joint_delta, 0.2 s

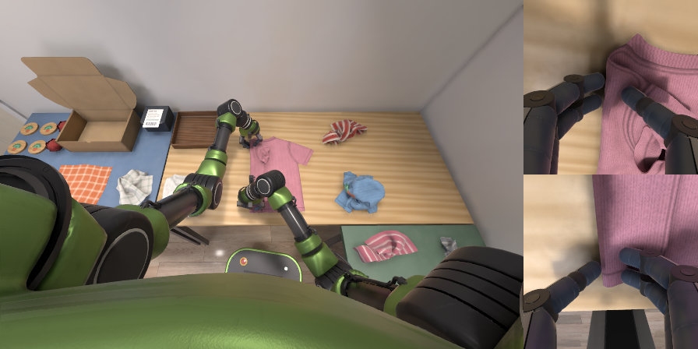R joints -41 -2 107 34 -84 122, 341 89 19, 0 -1 -100, 21 -98 1, 17, tips 0 -18 145, 12 17 146, -12 17 146. L joints 0 28 66 39 -85 102, 650 148 19, 0 0 -100, 20 -98 0, 17, tips 0 19 145, 12 -15 147, -12 -16 147. Torso joints 627. Base. Head 9 63. Camera 95 10 813, 45 7 -89, 15 -99 0

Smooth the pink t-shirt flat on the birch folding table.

R505497501503500495493t500504500i500496500m500496500 L497500497497503501491t500495500i500506500m500505500 B500500500
